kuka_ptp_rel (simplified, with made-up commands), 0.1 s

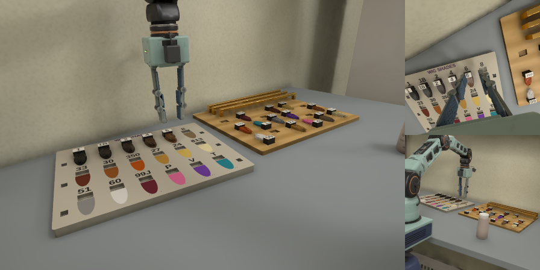R joints -12 57 -10 49 9 75 16, 689 92 75, 0 0 -100, -20 -98 0, 36. Torso joints 351. Base. Camera 156 405 275, 73 -56 -40, -62 -78 -4

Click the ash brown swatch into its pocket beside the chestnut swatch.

PTP_REL {A1 1.97, A2 -0.18, A3 0.02, A4 0.09, A5 -0.03, A6 0.09, A7 -1.96}
